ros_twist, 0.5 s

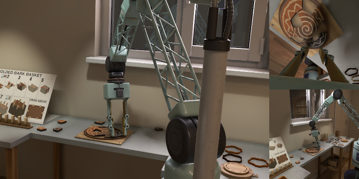R 460 -493 47, -17 22 -96, -78 -62 0, 50. Base. Camera -63 946 586, 29 -93 -21, -95 -31 5

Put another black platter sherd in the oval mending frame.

twist: {linear: {x: -0.004, y: -0.008, z: 0.027}, angular: {x: -0.02, y: 0.00, z: -0.02}}
gripper: {position: 0.013}
cmd_vel: {linear: {x: 0.000, y: 0.000}, angular: {z: 0.000}}
